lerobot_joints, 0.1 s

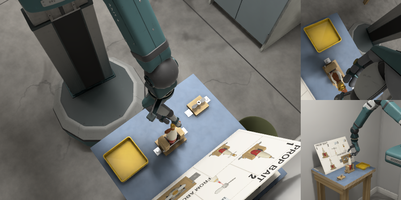R joints -11 44 101 35 167, 587 100 185, 55 25 -79, -72 -33 -61, 21, tips 15 8 124, 20 44 118, 5 44 116. Torso joints 869. Camera 821 -71 1022, -35 18 -92, 50 87 -2
{"j1.pos": -11.4, "j2.pos": 44.4, "j3.pos": 100.6, "j4.pos": 34.6, "j5.pos": 166.6, "grip.pos": 22, "thumb_x.pos": 14.8, "thumb_y.pos": 8.0, "thumb_z.pos": 124.3, "index_x.pos": 20.4, "index_y.pos": 43.6, "index_z.pos": 118.0, "middle_x.pos": 5.0, "middle_y.pos": 44.4, "middle_z.pos": 115.9, "t1.pos": 869.2}

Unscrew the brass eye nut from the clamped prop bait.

{"j1.pos": -11.6, "j2.pos": 44.5, "j3.pos": 100.6, "j4.pos": 34.6, "j5.pos": 168.8, "grip.pos": 21, "thumb_x.pos": 14.7, "thumb_y.pos": 8.1, "thumb_z.pos": 123.9, "index_x.pos": 20.4, "index_y.pos": 43.5, "index_z.pos": 118.0, "middle_x.pos": 4.8, "middle_y.pos": 43.6, "middle_z.pos": 116.2, "t1.pos": 869.1}
